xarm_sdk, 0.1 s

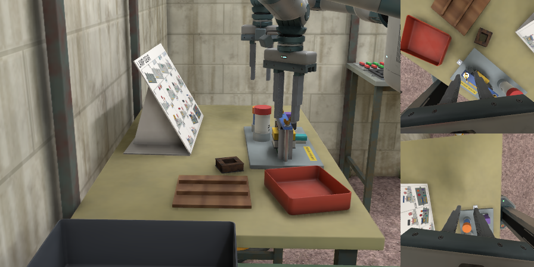R 425 -401 169, 0 0 -100, -97 23 0, 39. L 388 -16 137, 0 0 -100, 73 -68 0, 41. Base. Camera 562 1195 454, 4 -96 -29, -100 -4 0
right.set_servo_cartesian([424.6, -401.3, 168.6, -179.9, -0.1, -103.5])
right.set_gripper_position(262)
left.set_servo_cartesian([387.9, -15.7, 136.8, -180.0, -0.2, 46.8])
left.set_gripper_position(273)
base.move(0.0, 0.0, 0.0)

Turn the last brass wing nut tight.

right.set_servo_cartesian([424.8, -401.3, 168.4, -179.9, -0.1, -103.4])
left.set_servo_cartesian([415.0, -12.7, 136.0, -179.9, -0.2, 50.3])
base.move(0.0, 0.1, 0.0)
